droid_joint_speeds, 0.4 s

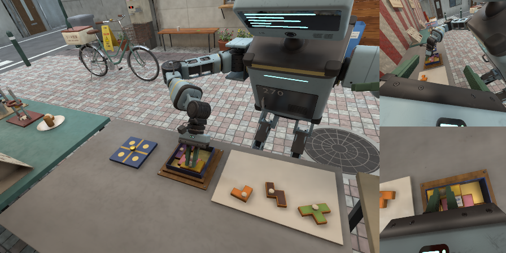R joints 122 47 -99 110 -124 62 63, 609 -198 68, 58 11 -81, 17 -99 -1, 17. L joints 52 67 18 131 -39 67 -55, 338 225 347, 11 -97 -23, -90 0 -43, 110. Torso joints 348. Camera 1006 155 651, -61 -51 -61, -57 81 -11

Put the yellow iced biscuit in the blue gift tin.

[-0.05, -0.01, -0.01, -0.02, -0.06, -0.03, 0.02, 0.88, 0.00, 0.00, 0.00, 0.00, 0.00, 0.00, 0.00, 0.00, 0.000]
